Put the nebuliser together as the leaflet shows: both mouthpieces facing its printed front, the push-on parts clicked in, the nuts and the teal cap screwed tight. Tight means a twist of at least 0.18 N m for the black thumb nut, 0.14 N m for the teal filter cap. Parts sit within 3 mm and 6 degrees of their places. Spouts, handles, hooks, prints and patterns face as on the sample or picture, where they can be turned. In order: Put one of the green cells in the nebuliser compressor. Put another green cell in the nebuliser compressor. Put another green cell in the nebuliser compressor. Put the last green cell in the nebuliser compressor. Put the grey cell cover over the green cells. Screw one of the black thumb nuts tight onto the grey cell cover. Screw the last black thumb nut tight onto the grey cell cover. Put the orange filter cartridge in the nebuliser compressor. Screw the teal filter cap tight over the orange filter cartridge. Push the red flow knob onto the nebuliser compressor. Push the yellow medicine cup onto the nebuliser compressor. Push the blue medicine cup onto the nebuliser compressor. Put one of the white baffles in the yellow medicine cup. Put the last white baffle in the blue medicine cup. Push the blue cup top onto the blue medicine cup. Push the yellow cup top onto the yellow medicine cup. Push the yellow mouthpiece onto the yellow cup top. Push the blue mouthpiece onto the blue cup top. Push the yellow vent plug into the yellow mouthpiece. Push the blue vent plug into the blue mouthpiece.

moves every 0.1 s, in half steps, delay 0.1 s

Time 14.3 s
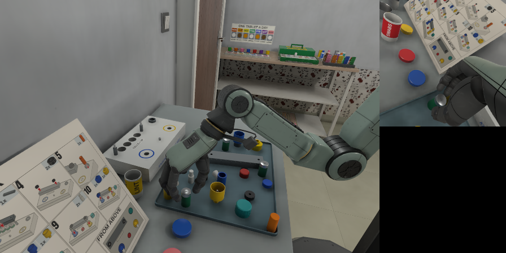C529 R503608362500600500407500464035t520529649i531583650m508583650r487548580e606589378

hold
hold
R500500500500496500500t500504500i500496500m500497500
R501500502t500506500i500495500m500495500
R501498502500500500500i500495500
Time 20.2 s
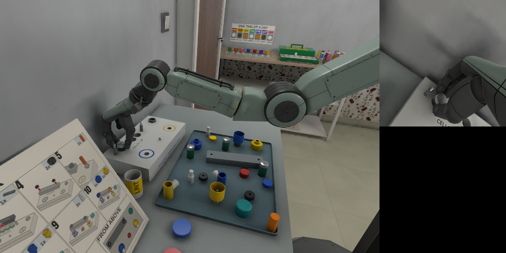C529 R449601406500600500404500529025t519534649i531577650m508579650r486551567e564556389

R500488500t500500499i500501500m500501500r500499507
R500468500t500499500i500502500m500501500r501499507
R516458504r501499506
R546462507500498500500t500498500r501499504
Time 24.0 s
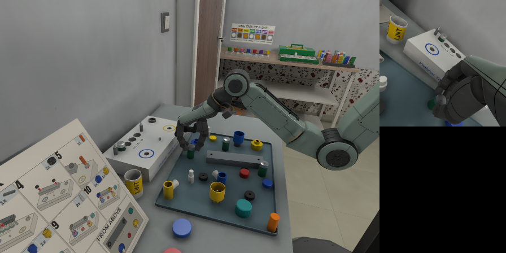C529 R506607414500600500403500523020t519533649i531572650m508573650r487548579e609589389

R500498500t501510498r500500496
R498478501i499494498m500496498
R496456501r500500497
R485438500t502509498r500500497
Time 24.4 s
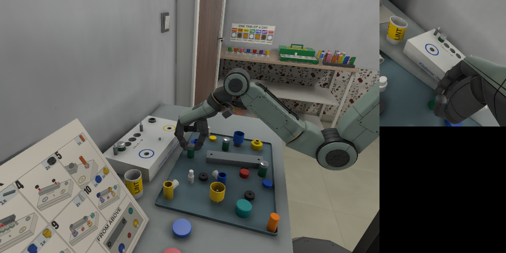C529 R506604415500600500403500523018t519536649i531572650m508574649r487548575e607588390

R466428498t502511497i499494498r500500497
R432438498t502512497i499493498m499495499r500501497
R401456497r500501497
R384476496i498493498r500501497
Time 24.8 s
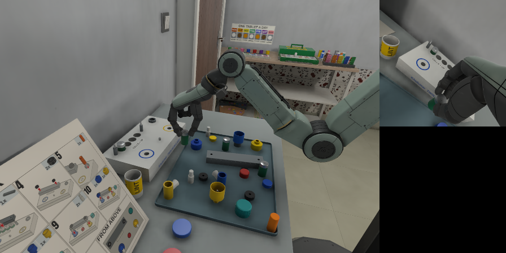C529 R498592414500600500403500523018t519536649i532571650m508574649r487548572e596583392

R380490497r500501497
R384496498
R393496498
R403498497r499502499
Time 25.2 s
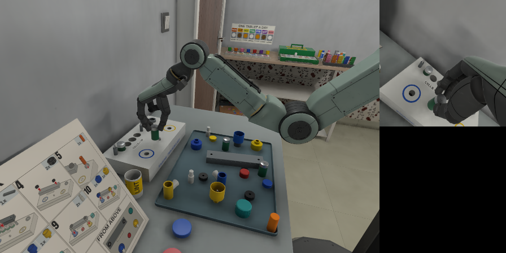C529 R469589414502600500403502523017t519536649i531572650m508573650r487550568e573565394

R411504496
R435516499
R465530500
R485528500
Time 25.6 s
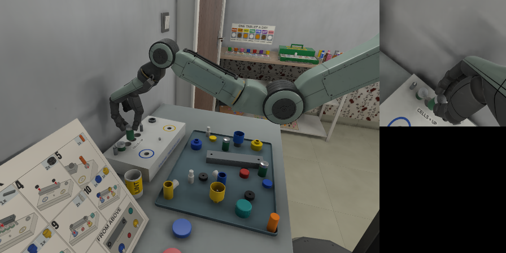C529 R453591413502600500403501523017t519536649i531572650m508573650r486552567e564555394

R496514499
hold
hold
hold
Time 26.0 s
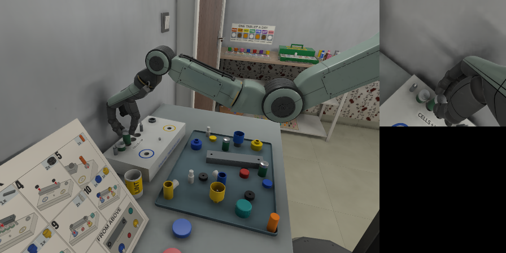C529 R452593413500600500403500523017t519536649i531572650m508573650r486552567e564555394

R500502500
R499506498
R499510498
R500514500
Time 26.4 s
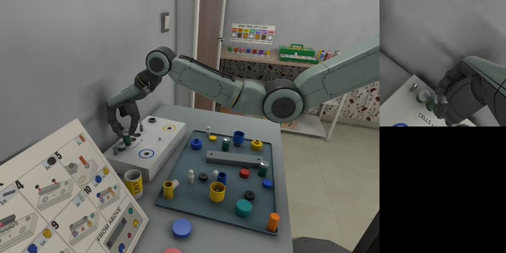C529 R452594413500600500403500523017t519536649i531572650m508573650r486552567e564555394

R500518500
R500520500
R500518500
R500516500
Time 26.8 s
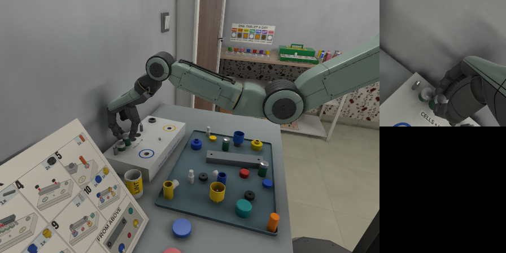C529 R451598413500600500403500523017t519536649i531572650m508573650r486552567e565556394

R502514499
R502510499
R500506500
hold
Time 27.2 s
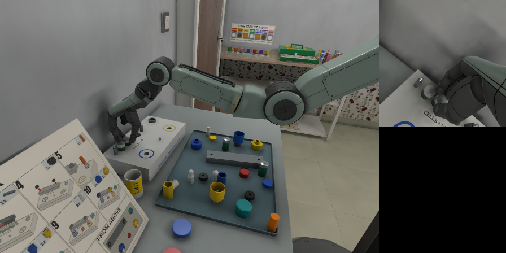C529 R452601413500600500403500523017t519536649i531572650m508573650r486552567e565557394

hold
R500500500500498500500t501509498i499495498m500497498
R500500500500496500500t500503499i500498499m500499499
Rt500499500i500501500m500501500
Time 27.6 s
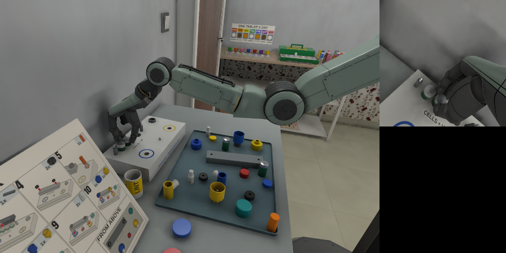C529 R451601413500600500402500522018t519536649i531572650m508574650r486552567e565557394

hold
Rt500499500i500501500m500501500
Rt500499500i500501500m500501500
Rt500497500i500503500m500503500
Rt501494500i499509500m500508500r500499503
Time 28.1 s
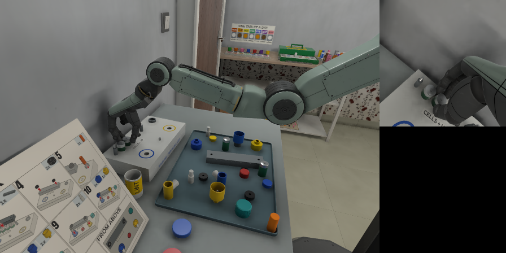C529 R451601413500600500402500521023t518533649i531574650m508576650r486552567e565557394

Ri499509500r501497507
R500488500t501499500i500503500m500502500r501497508
R500466500t500498500i500502500m500502500r500498508
R518456503t500499500
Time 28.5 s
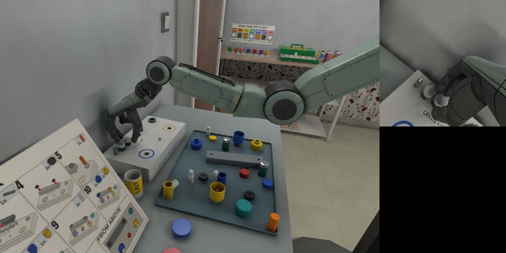C529 R451599413500600500402500521033t519529649i531581650m508582650r487549575e565557394

R550462507t500499500r500500503
R579478513t500501500r500500502
R593492517t500501500
R602504519r500500501
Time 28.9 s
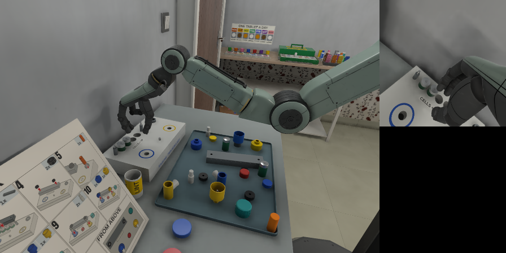C529 R466592416499600501402499521035t519529649i531583650m508584650r486548579e575567395

R611508520
R620506522
R624506522
R629508523499502496500
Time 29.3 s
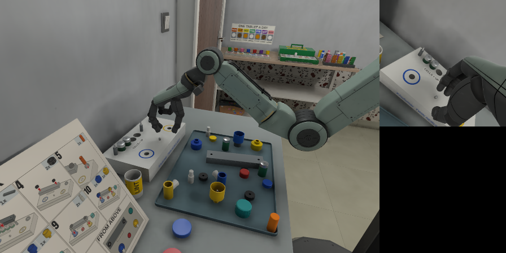C529 R492593420499600501402498521035t519529649i531583650m508584650r486548580e593581395

R629508523
R627506524
R624506522
R620508522499502498500
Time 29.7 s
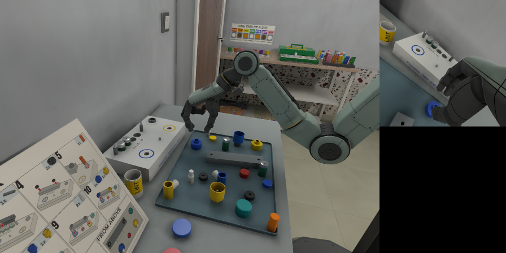C529 R519594425499600500402499522035t519529649i531583650m508584650r486548580e612590393

R606512518
R586516513
R553526509
R526534504
